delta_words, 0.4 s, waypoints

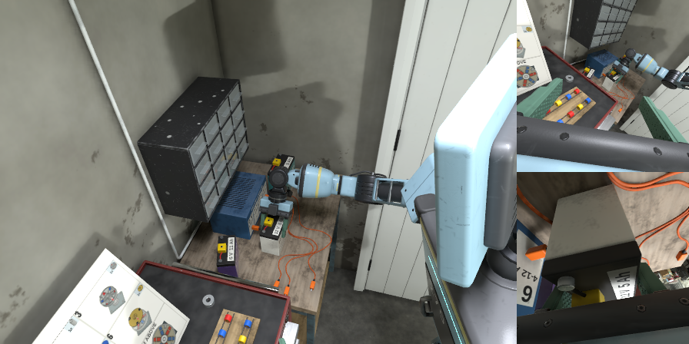R -34 1003 806, -18 86 -48, 94 0 -35, 70. L -71 663 247, -18 28 94, 97 -12 22, 110. Base. Camera 1077, -6 66 75, 100 9 0

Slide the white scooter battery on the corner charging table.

R right 1 down 1 away 3 tipaway 0 open 18 L away 1 B500500500
